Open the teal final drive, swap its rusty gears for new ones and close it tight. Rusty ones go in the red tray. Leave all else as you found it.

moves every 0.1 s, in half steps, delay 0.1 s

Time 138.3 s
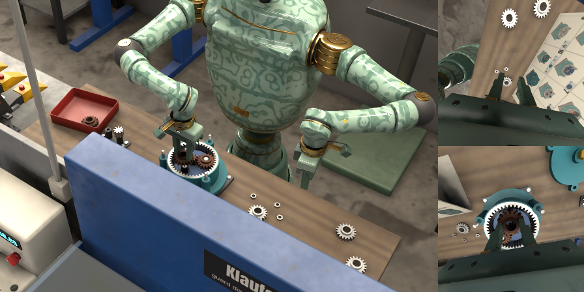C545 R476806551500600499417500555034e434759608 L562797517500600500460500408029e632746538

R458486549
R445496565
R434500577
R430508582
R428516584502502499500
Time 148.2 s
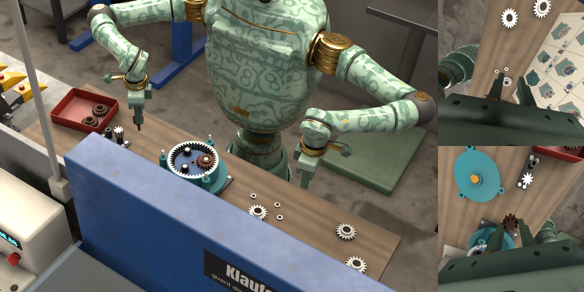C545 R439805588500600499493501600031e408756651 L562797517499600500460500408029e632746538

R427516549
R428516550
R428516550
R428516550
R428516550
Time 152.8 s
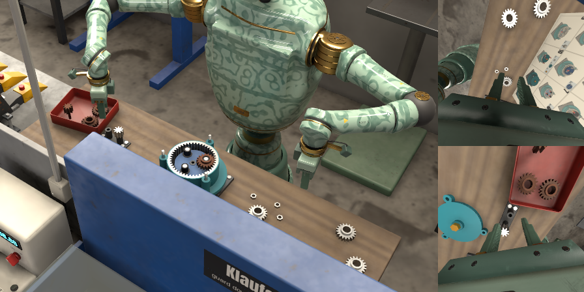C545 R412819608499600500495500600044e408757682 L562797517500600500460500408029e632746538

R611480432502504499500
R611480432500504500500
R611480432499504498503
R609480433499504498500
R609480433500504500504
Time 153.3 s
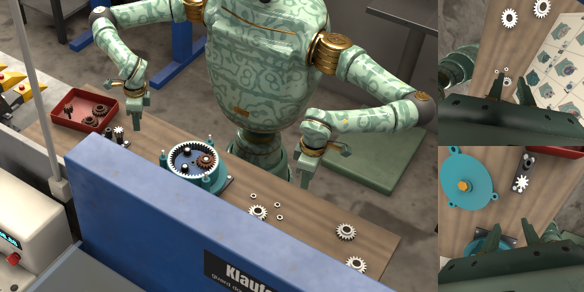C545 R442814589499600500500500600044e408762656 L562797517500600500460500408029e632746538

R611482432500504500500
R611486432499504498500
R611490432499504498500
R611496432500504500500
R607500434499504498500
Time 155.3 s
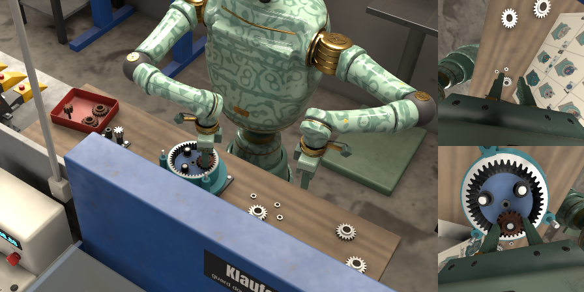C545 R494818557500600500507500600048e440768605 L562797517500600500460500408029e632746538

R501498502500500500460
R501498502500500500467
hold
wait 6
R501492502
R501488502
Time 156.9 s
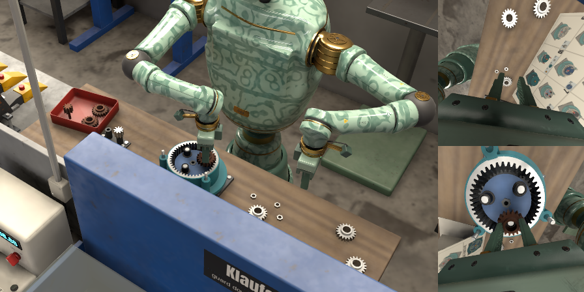C545 R494815557500600500507500600034e440766605 L562797516500600500460500408029e632746538

hold
R501494502
R499478503
R498460504
R491458508
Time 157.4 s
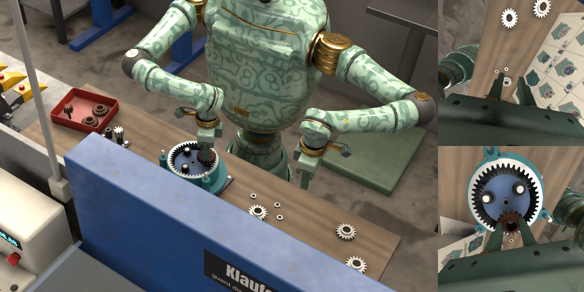C545 R494812557500600500507500600034e440765605 L562797516500600500460500408029e632746538

R482466517
R470482527
R457494536
R436500552
R415504568
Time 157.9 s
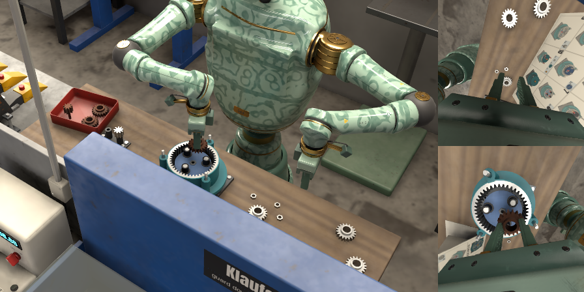C545 R485806564500600500507500600034e433761609 L562797516499600500460500408029e632746538

R403506578
R399508583
R398512585e438508620
R398516585e448506628
R398520585
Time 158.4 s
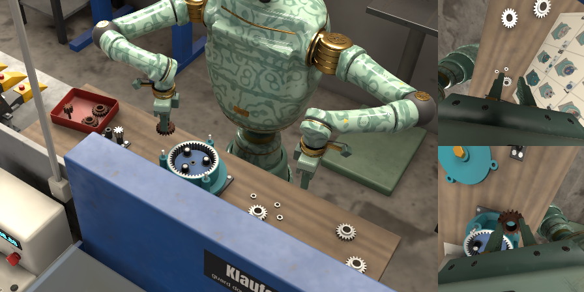C545 R459809586500600499507501600034e413762637 L562797517499600500460500408029e632746538

R398520585500502500500
R397520583
R398520585
R399518583
R399518583
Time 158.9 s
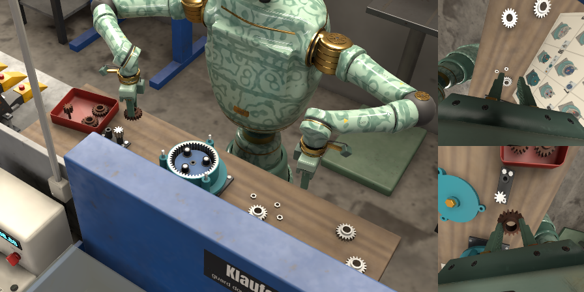C545 R431815608500600499508501600034e407760674 L562797517499600500460500408029e632746538

R398518582
R398518582
R399518583501502502500
R399518583
R402518580
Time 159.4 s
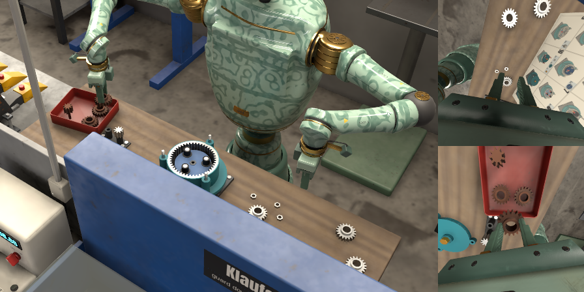C545 R403821631500600500508500600034e413753700 L562797517500600500460500408029e632746538

R410518574
R429512559
R453508541
R477502520
R494498506
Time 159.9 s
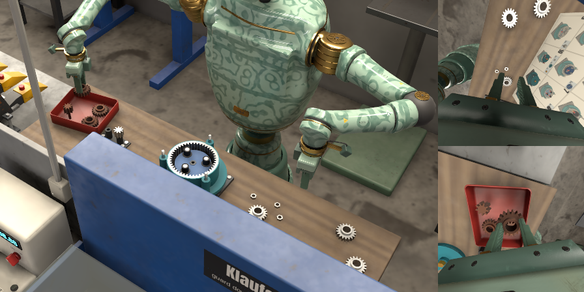C545 R383825647500600500509500600034e417749707 L562797517500600500460500408029e632746538

R500498500
hold
hold
hold
R502498499
hold
R502498499
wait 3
R502512499
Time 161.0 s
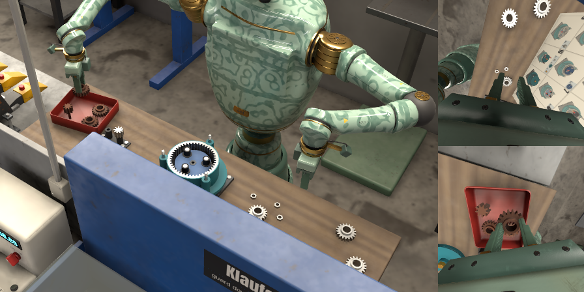C545 R383825647500600500509500600034e417749707 L562797517500600500460500408029e632746538

R504528499
R503542501
R500550500498500501500
R502556499
R500554500
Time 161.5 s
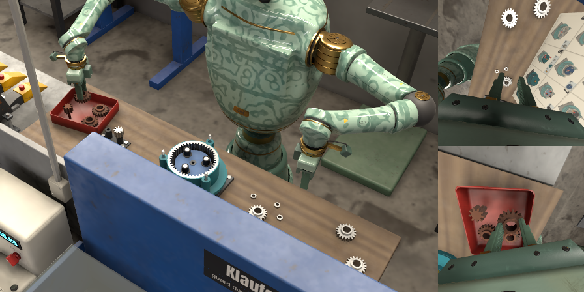C545 R383834647500600500509500600034e416751705 L562797517500600500460500408029e632746538

R501540502
R501526502500500500510
R500512500500500500509
hold
hold
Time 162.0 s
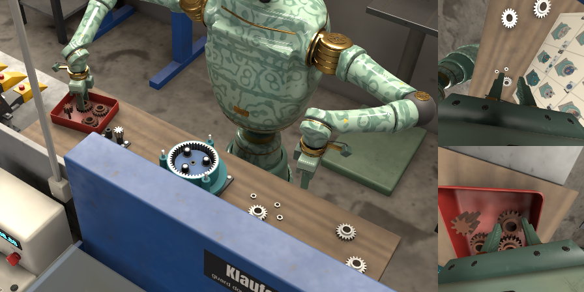C545 R383844647500600500509500600043e415754702 L562797517500600500460500408029e632746538

hold
hold
R501470502 L486518507499506498505
R503442501 L471540514499512498515
R509426496 L454562521500516500500
R518422491 L440580525500520500511
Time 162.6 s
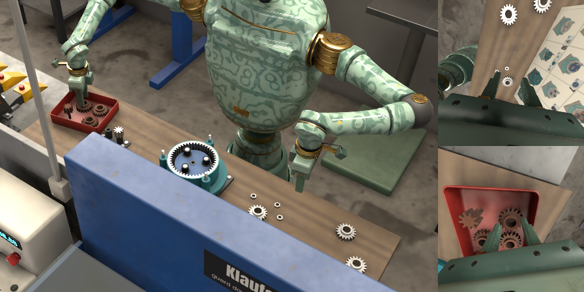C545 R384838647499600499509501600043e415752704 L558802518500600500456500410044e629748536

R531424482 L431590529500524500500e437532467
R547430474501500497500 L429590530500526500510e431534469
R567422463 L432588531500524500500
R581412456 L437582528499522503504
R586408455 L451564520499518503500
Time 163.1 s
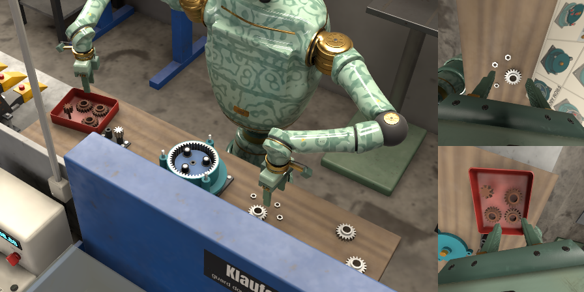C545 R394817641500600500509500600043e417748708 L540825526501600500438501422065e612757528

R582414458 L467544515498512501500
R566432466 L482522509498506501500
R545454477
R523476487
R508492494
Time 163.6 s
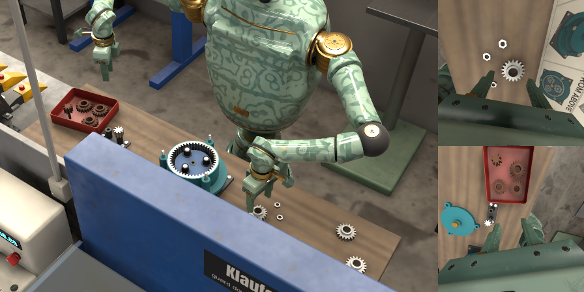C545 R412797631499600500509500600043e415749703 L532836530500600500430500428069e603763526

hold
hold
L501500494500508500500
L502502489500516500500
L502508489500514500500
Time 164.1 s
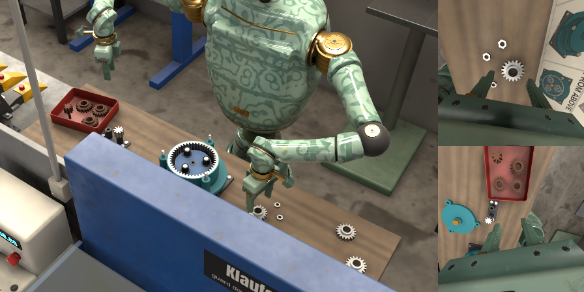C545 R413796630500600500509500600043e414749702 L532836529500600500429500430069e603763526

L500516493500508500500
L501528497500504500500
L500538500
L500544500
L500540500
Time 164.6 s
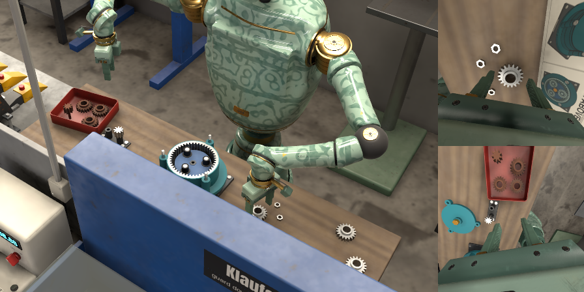C545 R413796630500600500509500600043e414749702 L533842528500600500423500436069e603767527

L502524499
L501508502
hold
hold
L500498500500500500460
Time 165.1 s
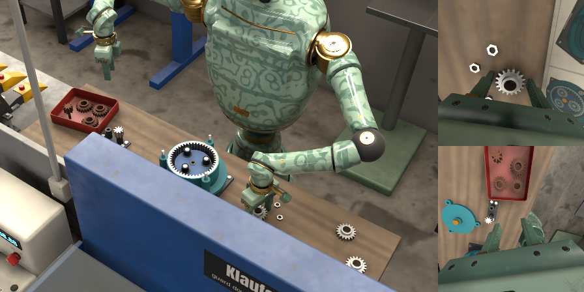C545 R413796630500600500509500600043e414749702 L533848528500600500424500436069e602770528

L500498500500500500460
L500500500500500500460
L500500500500500500490
L500500500500500500490
L500500500500500500490
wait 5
L501474502
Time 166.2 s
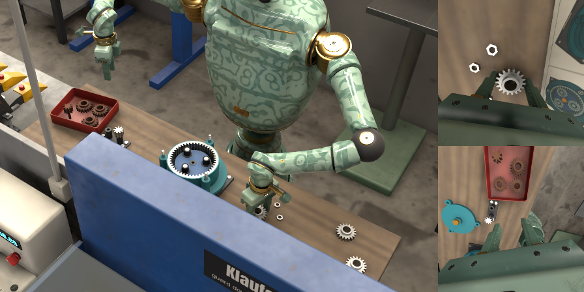C545 R413796630500600500509500600043e414749702 L532848528500600500423500436058e602770528

L501446502
L500426500
L500416500
L497412502501502502500
L493414507
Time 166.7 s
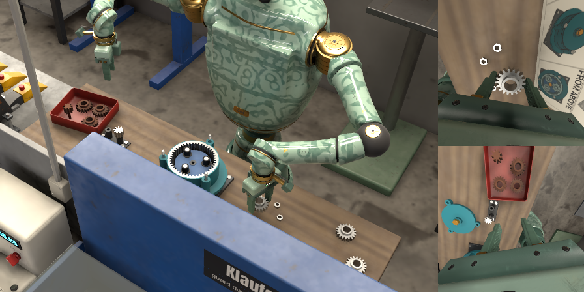C545 R413796630500600500509500600043e414749702 L533834528500600500424500436058e604763526

L476420518500506500500
L454430533500512500500
L433450547500518500500
L419468556500520500500
L413474560500522500500
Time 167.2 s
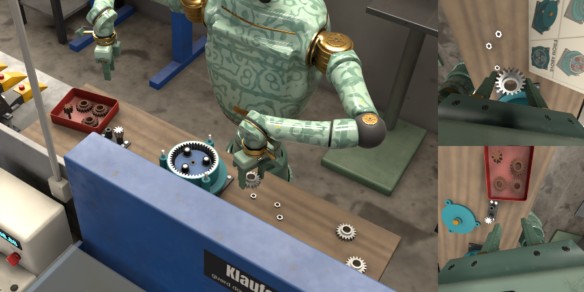C545 R413796630500600500509500600043e414749702 L523815535500600500418500443058e595753524

L409476562500524500500
L409482562500524500500
L411490561500524500500
L411498561501524502500
L410504564501524502500
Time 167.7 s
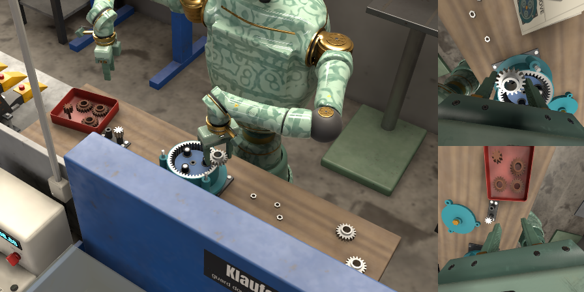C545 R413796630500600500509500600043e414749702 L499810552501600500407501462058e566750526

L420504557499520503500
L434504546499516503500
L458504530501512502500
L478504514
L490508507501502502500
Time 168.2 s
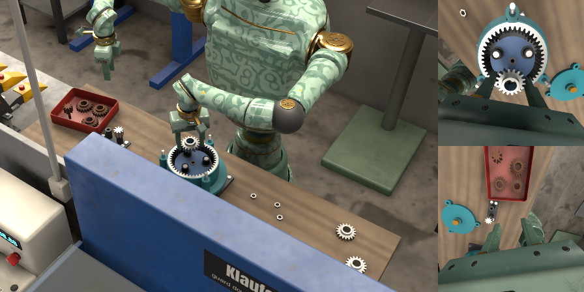C545 R413796630500600500509500600043e414749702 L480811566501600500402501479058e545752534

L495512503500502500500
L498508501
hold
hold
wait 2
L499504503504502495500
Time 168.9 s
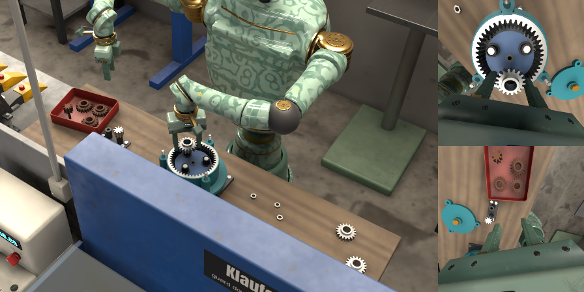C545 R413796630500600500509500600043e414749702 L478813566500600500402500480058e544753535

L498512504507504488500
L497512502506504487500
L500508500503500491500
L503504501501492497500
L506500501497482502500
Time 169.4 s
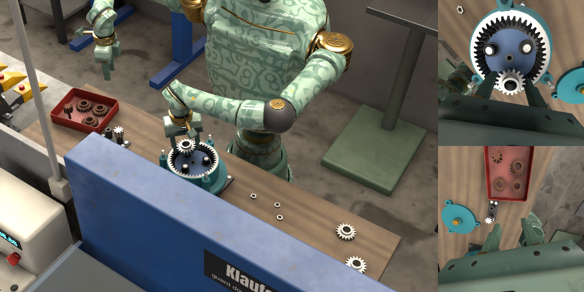C545 R413796630500600500509500600043e414749702 L477816567509600504402509482058e540755538

L504500502494478506500
L503500501494478509500
L503502501495478511500
L502502499497478509500
L502504499498486504500
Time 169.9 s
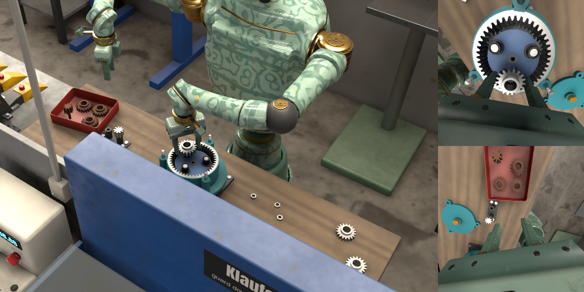C545 R413796630500600500509500600043e414749702 L478817567502600501407503463058e543754536

L501504502498496501500
L501504502
hold
hold
hold
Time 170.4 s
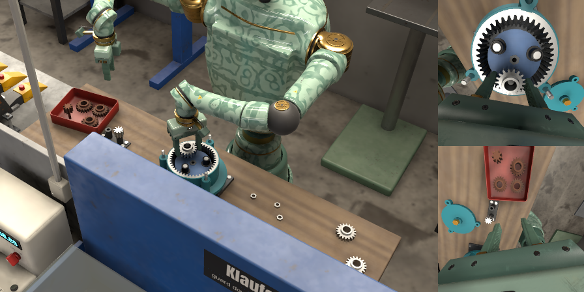C545 R413796630500600500509500600043e414749702 L478818567500600500409500458058e544754536

L500504500
L500510500
L498508501
hold
L501498502
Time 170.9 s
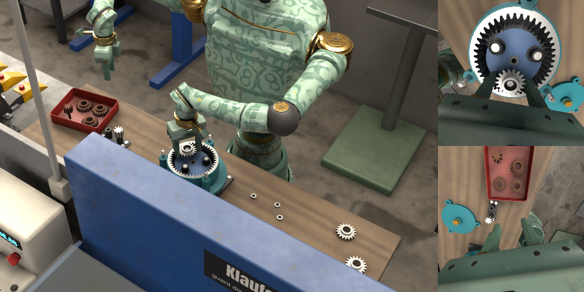C545 R413796630500600500509500600043e414749702 L478820567500600500409500458058e543755536

L504498499
hold
L500500500
L498504501
L501506502
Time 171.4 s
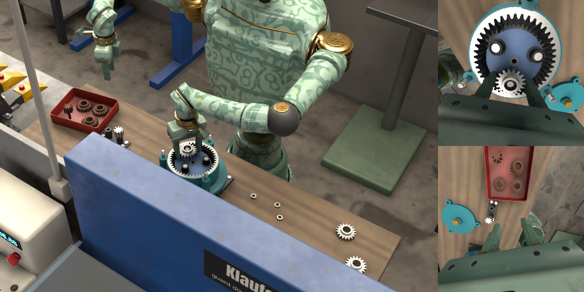C545 R413796630500600500509500600043e414749702 L478821567500600500409500458058e544756536

L501504502
hold
hold
L500500500500500500510
L500500500500500500505
hold
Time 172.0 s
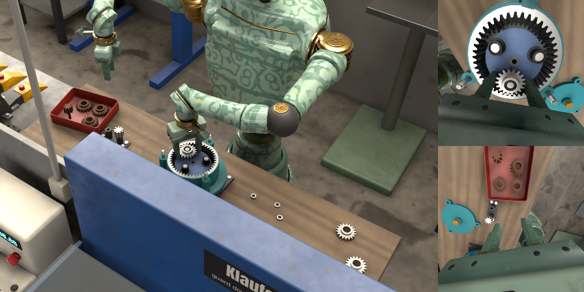C545 R413796630500600500509500600043e414749702 L478821567500600500409500458063e543756536

hold
hold
hold
L501476502501500502500
L503452501501498504500
L516446495501496504500
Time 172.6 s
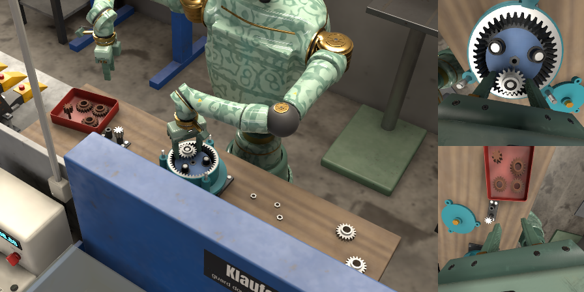C545 R413796630500600500509500600043e414749702 L478820567500600500409500458063e544755536

L530456487500494500500
L546474482502490499500
L562490474502484499503
L586502463500478500500
L606506454500474500500
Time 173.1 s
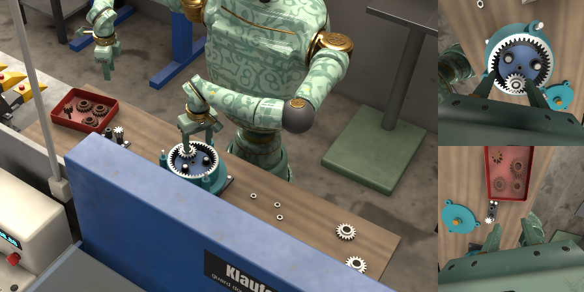C545 R413796630500600500509500600043e414749702 L488810563498600501413499450066e554748530

L618510450502470499500e622506470
L623516450501470497500
L623524450501470497500
L622530448501470497500
L622532448502470499500
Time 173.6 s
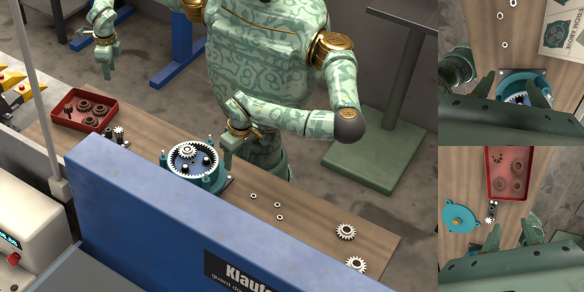C545 R413796630500600500509500600043e414749702 L518814549498600501430499429066e587749523

L620534449502470499500
L620534449499470498500
L620534449499470498503
L618534450501470497500
L620534449501470497500
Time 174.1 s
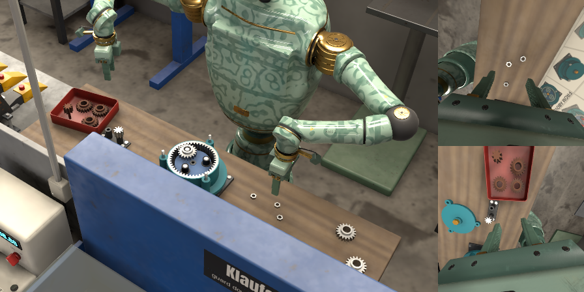C545 R413796630500600500509500600043e414749702 L551823534498600500452499412067e624753533

L620534449502470499500
L618532450500470500500
L614530451500470500500
L606530454499472498500
L584524464499478498500
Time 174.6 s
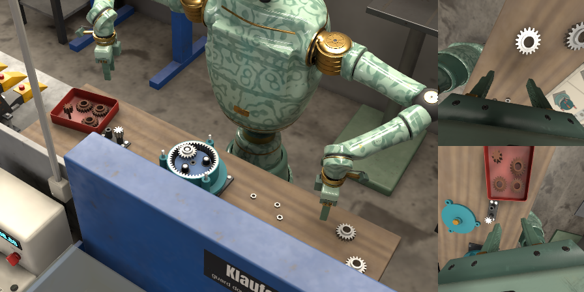C545 R413796630500600500509500600043e414749702 L584832520498600501479500402069e646753551

L558516476500486500500
L530506487500492500500
hold
hold
hold
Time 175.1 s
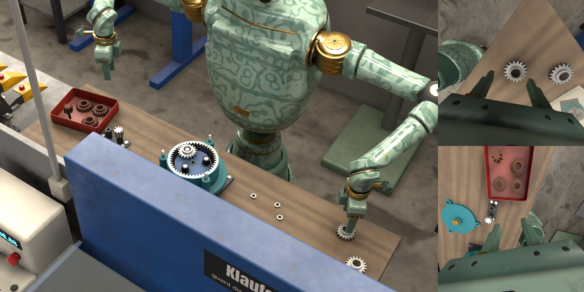C545 R413796630500600500509500600043e414749702 L597836514498600501491501400069e650751556

hold
hold
L498500501
hold
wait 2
L503504491500494500500
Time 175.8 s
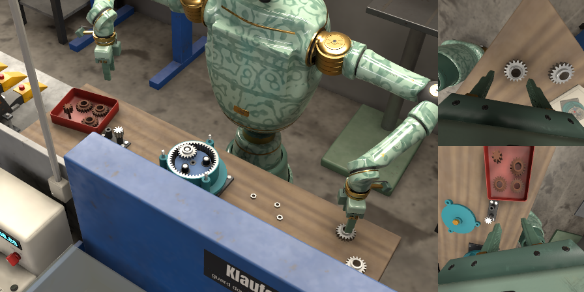C545 R413796630500600500509500600043e414749702 L597836514499600500491500400069e650751556

L506510484500488500500
L507514486500490500500
L506516491499494498500
L502522496
L500530500
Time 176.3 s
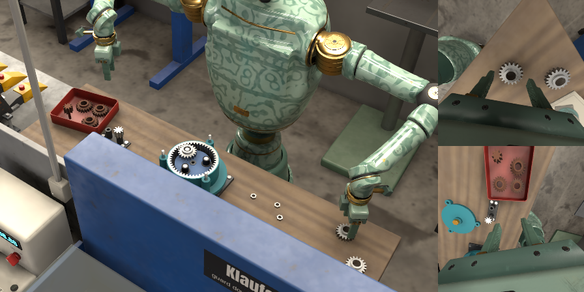C545 R413796630500600500509500600043e414749702 L598839511499600500498500400069e648752554

L500538500500500500500
L502538499
L501522502
L501506502
hold
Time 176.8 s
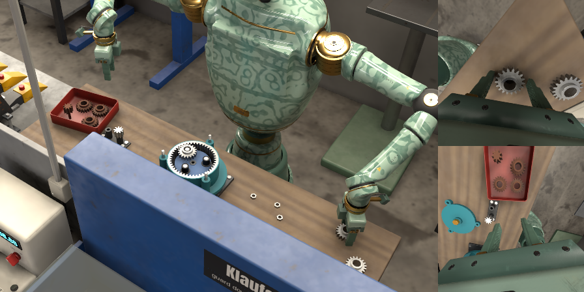C545 R413796630500600500509500600043e414749702 L598848511499600500498500400069e646754551

L500498500
L500498500500500500460
L500500500500500500460
L500500500500500500460
L500500500500500500490
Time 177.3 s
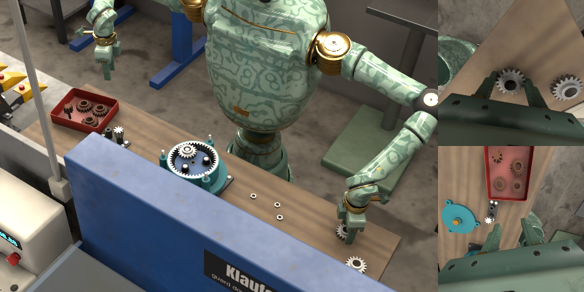C545 R413796630500600500509500600043e414749702 L598848511499600500498500400058e646754551

L500500500500500500490
L500500500500500500490
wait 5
L500472500
L501444502
L499424503
L497414502
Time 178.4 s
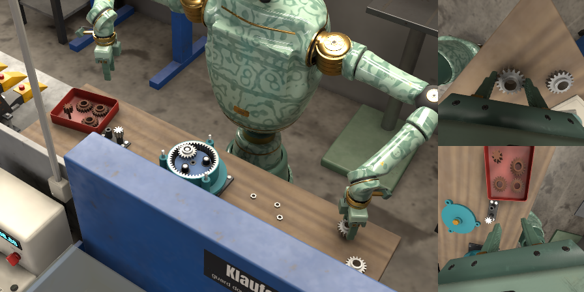C545 R413796630500600500509500600043e414749702 L598840511499600500498500400058e647753553

L494410502
L486412504501498502500
L464426512500494500500
L438442519500490500500
L412462527502484499500
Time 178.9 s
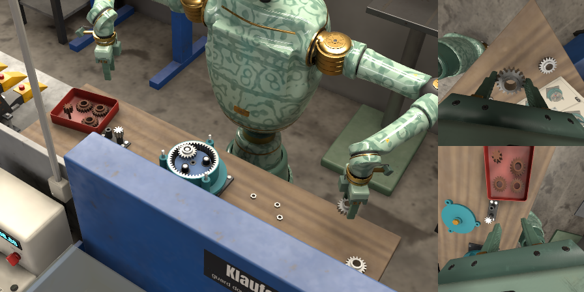C545 R414796630500600500509500600043e414749702 L593818513499600500502500400058e651750557

L394478532502480499500
L385486536500480500500e440504432
L380486539500478500500e423494427
L378484540498478501500e412496429
L376486541498478501500e400496432
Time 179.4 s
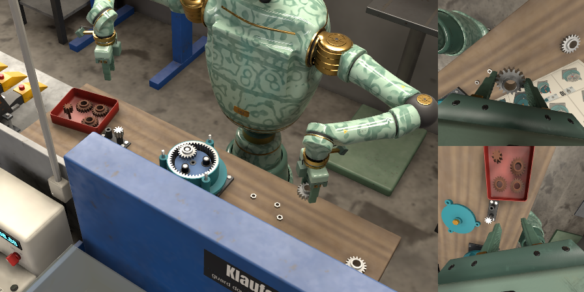C545 R413796630500600500509500600043e414749702 L563813522500600500521500402058e636750541

R501500502 L375486542500476500500e386490436
L375484540500476500500e375486446
L375484540501478502500e374484459
L375484540499478503500
L375484540499476503500
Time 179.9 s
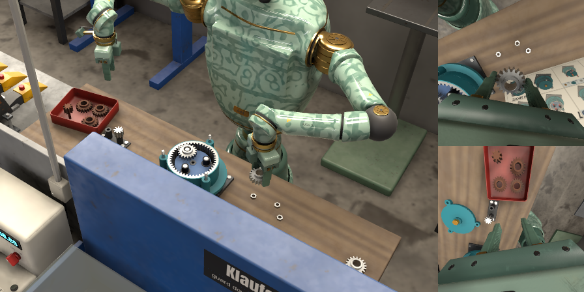C545 R413796630500600500509500600043e414749702 L528809534500600501541501409058e604748525

L373484541499476503500
L373488541501478502500
L375492540501478502500
L386496537499478503500
L399498533499482503500
